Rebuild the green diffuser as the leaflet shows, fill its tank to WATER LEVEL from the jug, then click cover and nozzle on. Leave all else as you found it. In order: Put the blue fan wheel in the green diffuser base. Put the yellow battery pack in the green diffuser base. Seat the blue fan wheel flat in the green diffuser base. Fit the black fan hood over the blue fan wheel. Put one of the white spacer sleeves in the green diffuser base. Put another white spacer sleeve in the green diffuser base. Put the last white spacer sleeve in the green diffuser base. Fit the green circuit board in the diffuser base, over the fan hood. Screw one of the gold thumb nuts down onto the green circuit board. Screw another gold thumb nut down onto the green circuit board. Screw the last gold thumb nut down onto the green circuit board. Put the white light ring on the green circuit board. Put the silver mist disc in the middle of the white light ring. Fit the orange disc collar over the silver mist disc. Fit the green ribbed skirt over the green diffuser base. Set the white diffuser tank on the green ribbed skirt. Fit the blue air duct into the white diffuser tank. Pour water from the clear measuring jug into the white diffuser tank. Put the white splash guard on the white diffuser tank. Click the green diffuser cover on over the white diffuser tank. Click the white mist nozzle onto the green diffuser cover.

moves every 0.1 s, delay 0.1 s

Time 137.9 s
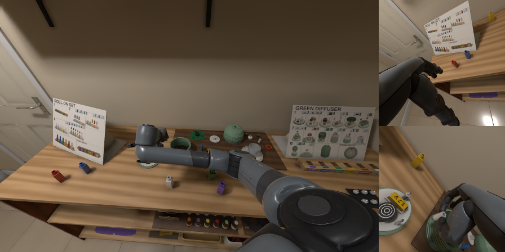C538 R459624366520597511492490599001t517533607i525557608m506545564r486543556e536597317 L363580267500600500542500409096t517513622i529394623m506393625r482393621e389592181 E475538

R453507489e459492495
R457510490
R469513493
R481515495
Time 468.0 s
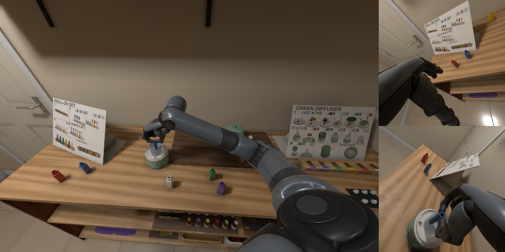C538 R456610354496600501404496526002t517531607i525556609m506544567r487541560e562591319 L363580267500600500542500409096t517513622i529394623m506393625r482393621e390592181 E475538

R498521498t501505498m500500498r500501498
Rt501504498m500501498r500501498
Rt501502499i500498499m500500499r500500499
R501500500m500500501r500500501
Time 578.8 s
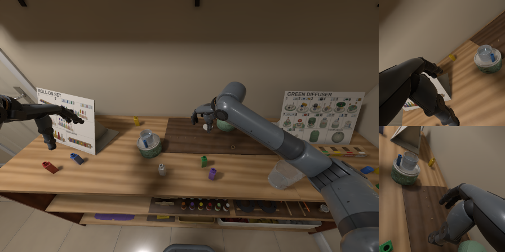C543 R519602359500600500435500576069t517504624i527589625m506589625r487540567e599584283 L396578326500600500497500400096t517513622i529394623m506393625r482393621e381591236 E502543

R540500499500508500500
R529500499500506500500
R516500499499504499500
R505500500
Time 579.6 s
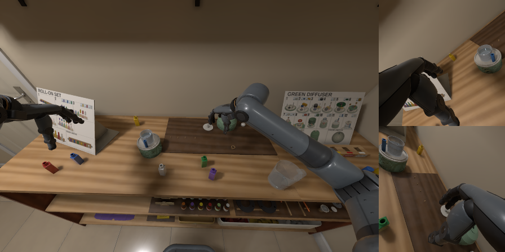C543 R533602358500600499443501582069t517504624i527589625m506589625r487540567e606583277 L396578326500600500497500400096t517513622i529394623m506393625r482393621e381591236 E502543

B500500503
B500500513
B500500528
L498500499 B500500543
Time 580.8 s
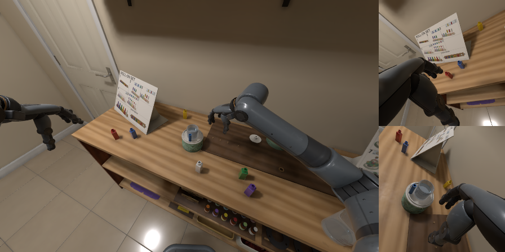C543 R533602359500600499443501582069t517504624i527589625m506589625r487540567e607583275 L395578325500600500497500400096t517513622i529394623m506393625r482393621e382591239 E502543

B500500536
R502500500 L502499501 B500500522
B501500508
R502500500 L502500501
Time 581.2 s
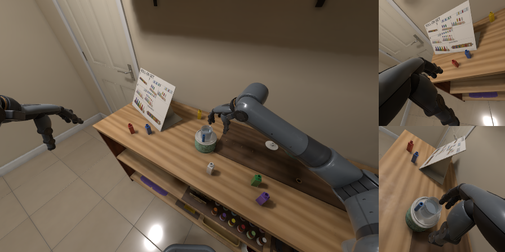C543 R533602359501600499443501582069t517504624i527589625m506589625r487540567e606583277 L396578325500600500497500400096t517513622i529394623m506393625r482393621e381591237 E502543

R502501500 L502500501
hold
hold
hold
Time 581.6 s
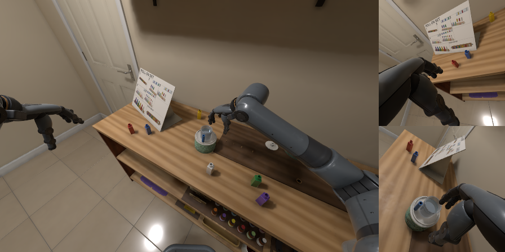C543 R533602359500600499443501582069t517504624i527589625m506589625r487540567e606583277 L396578326500600500497500400096t517513622i529394623m506393625r482393621e381591236 E502543

hold
hold
E497499
E479496
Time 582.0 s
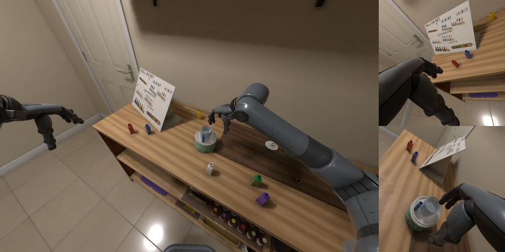C543 R533602359500600499443501582069t517504624i527589625m506589625r487540567e606583277 L396578325500600500497500400096t517513622i529394623m506393625r482393621e381591236 E502543

E449492
E420488
E404485
E410486
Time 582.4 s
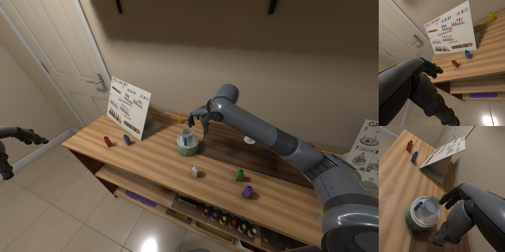C541 R502603362501600499426501567069t517504624i527589625m506589625r487540567e592584299 L376579299500600500520500402096t517513622i529394623m506393625r482393621e382592209 E488541

E437490
hold
hold
hold
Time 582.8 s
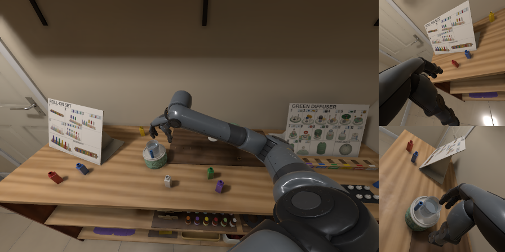C539 R466604358501600500411501545069t517504624i527589625m506589625r487540567e569585321 L362580263500600500545500411096t517513622i529394623m506393625r482393621e391592178 E473539

hold
hold
hold
R505497503t500501500m500499500
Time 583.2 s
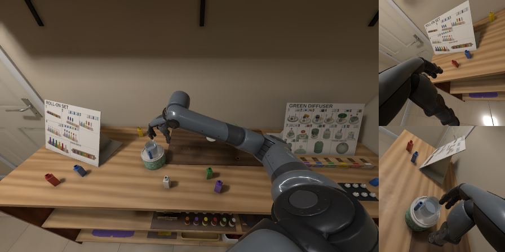C539 R465604358501600500410501544069t517504624i527589625m506589625r487540567e569585321 L361580262500600500546500411096t517513622i529394623m506393625r482393621e391593177 E473538

R512494508t500507500i499494500m500493500
R522494514500501500500t500512500i499489500m500488500
R530495520500502500500t500512500i499489500m500488500
R537496525500502500500t500510500i499489500m500488500
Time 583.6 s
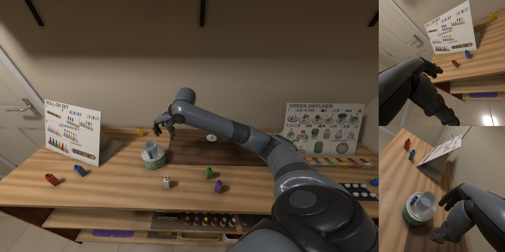C539 R473602362501600500411501545052t517512624i527581625m506581625r487540567e572584321 L361580262500600500546500411096t517513622i529394623m506393625r482393621e391593177 E473538

R540498527500502500500t500508500i500495500m500494500
R542499528t500502500i499494500m500496500
R542499528500502500500t500503500
R542499529500502500500m500497499
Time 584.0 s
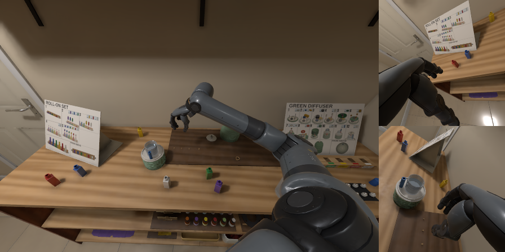C539 R493601376500600500412500548035t517520624i526572625m506572625r487540567e584579316 L361580262500600500546500411096t517513622i529394623m506393625r482393621e391593177 E473538

R541500528500502500500t500509498i500495499m500495498r500500498
R541500528500502500500t500501500i500499500m500499500r500499500
R542501528500502500500i500501500m500502500r500500501
R541504528500502500500r500500501
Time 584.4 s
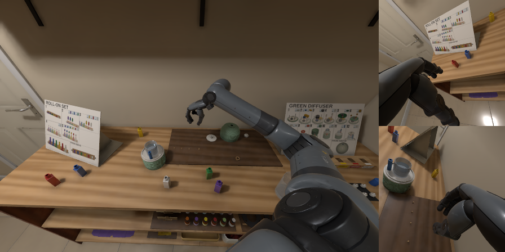C539 R509601387500600500413500550028t517525623i526569625m506569624r487540566e588577313 L361580262500600500546500411096t517513622i529394623m506393625r482393621e391593177 E473538

R541509527500502499500
R539516526500502499500
R536523524500502500500
R530531521501502500500
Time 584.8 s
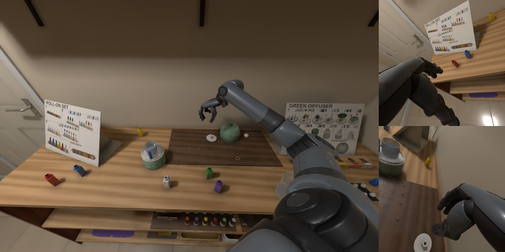C539 R528608400500600499415500553032t517522624i526571625m506571624r487540567e590577312 L361580262500600500546500411096t517513622i529394623m506393625r482393621e391593177 E473538

R525538517501502500500
R518543511
R511544507500501499500
R505536504
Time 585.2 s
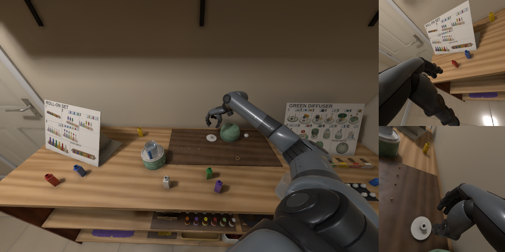C539 R537627406500600499416500554032t517522624i526571625m506571624r487540567e588583311 L361580262500600500546500411096t517513622i529394623m506393625r482393621e391593177 E473538

R502525501
R501514499
hold
R500500500
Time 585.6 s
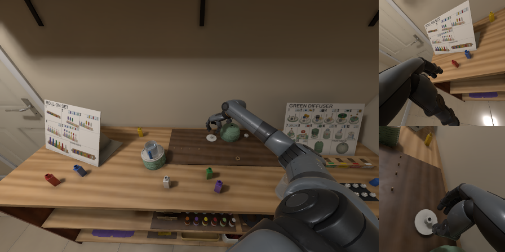C539 R537634406500600500416501554032t517522624i526571625m506571624r487540567e587585311 L361580262500600500546500411096t517513622i529394623m506393625r482393621e391593177 E473538

hold
R499501500
R498505498
R498510496
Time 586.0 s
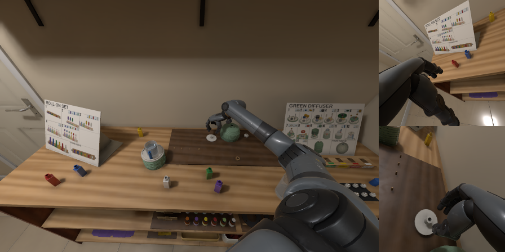C539 R537635406500600500416500555032t517522624i526571625m506571624r487540567e587586311 L361580262500600500546500411096t517513622i529394623m506393625r482393621e391593177 E473538

R497517495
R497521495
R498520497
R499515499
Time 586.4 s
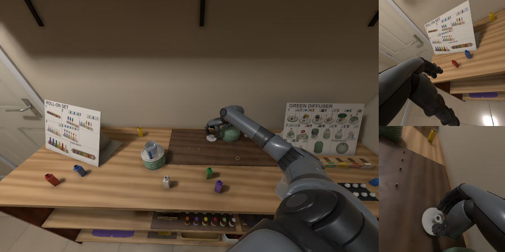C539 R536642404500600499416501555032t517522624i526571625m506571624r487540567e586588309 L361580262500600500546500411096t517513622i529394623m506393625r482393621e391593177 E473538

R500508500
hold
hold
hold
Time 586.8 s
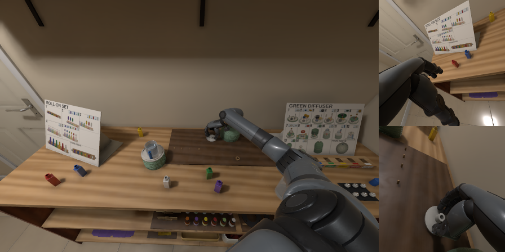C538 R536644404500600500416500555033t517522624i526571625m506571624r487540567e586590309 L361580262500600500546500411096t517513622i529394623m506393625r482393621e391593177 E473538

R500503500
R500505500
hold
hold
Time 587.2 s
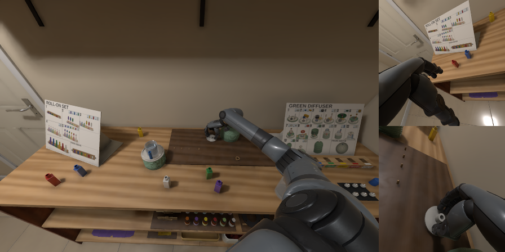C538 R535645405500600500416500555033t517522624i526571625m506571624r487540567e585590310 L361580262500600500546500411096t517513622i529394623m506393625r482393621e391593178 E473538

R501505500
Ri500501500
Rt499501499
R501502500
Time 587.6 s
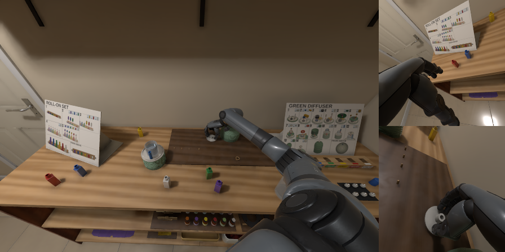C538 R535644404500600500416500555033t517522624i526571624m506571624r487540567e585590310 L361580262500600500546500411096t517513622i529394623m506393625r482393621e391593177 E473538

R500499501
R500498501
Rt501504500i500498500m500498500r500500499
Rt501508499i500496499m500496499r500500497
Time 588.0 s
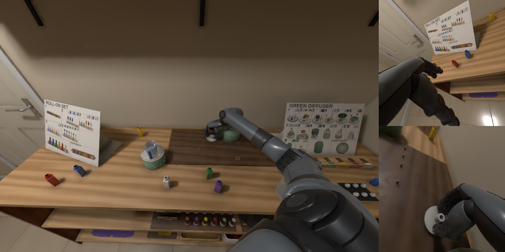C539 R535644404500600499416501555031t516523623i526571625m506571624r487540567e585589309 L361580262500600500546500411096t517513622i529394623m506393625r482393621e391592177 E473538

Rt501511498i500495499m500495499
Rt500499501i500499501m500499501r500500501
Rt500499502i500498501m500497501
Rt500499502i500497501m500497501
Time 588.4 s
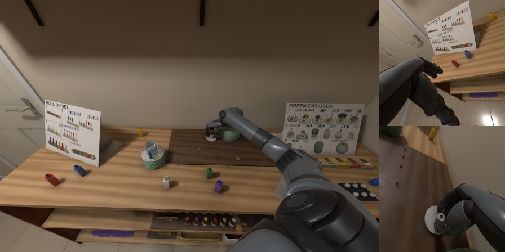C539 R535644404500600500416500555023t517528623i525568625m506568625r487540566e585589309 L361580262500600500546500411096t517513622i529394623m506393625r482393621e391593177 E473538

Rt500503500i499494500m500495500
Rt500505500i499494500m500495500
Rt500505500i499494500m500495500
Rt500504500i499494500m500495500
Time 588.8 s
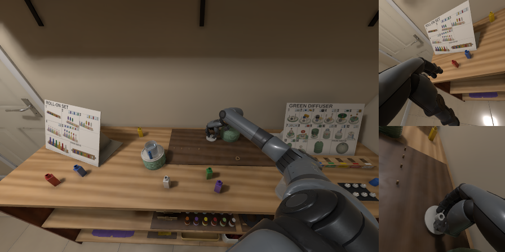C539 R535644404500600500416500555013t517532624i525561625m506561625r487540566e585589309 L361580262500600500546500411096t517513622i529394623m506393625r482393621e391593177 E473538

Rt500499500i500498500m500495500
Ri500499499m500495500
Rt501507498i500495498m500499499
Rt501513497i499493498m500498498r500500497
